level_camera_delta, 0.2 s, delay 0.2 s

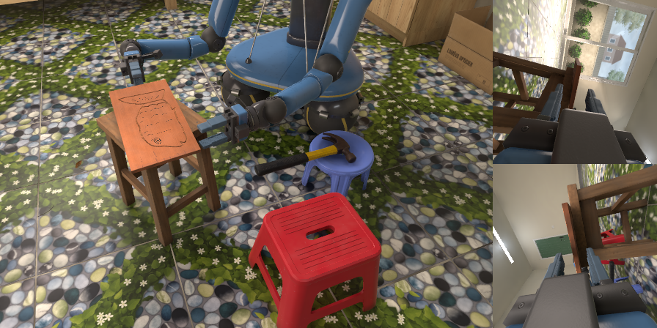R -343 627 1009, 33 0 -94, 0 100 0, 45. L -112 627 742, -86 0 -52, 0 -100 0, 45. Camera 1004, 0 70 71, 100 0 0

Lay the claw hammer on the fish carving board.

R500466500 L499466501
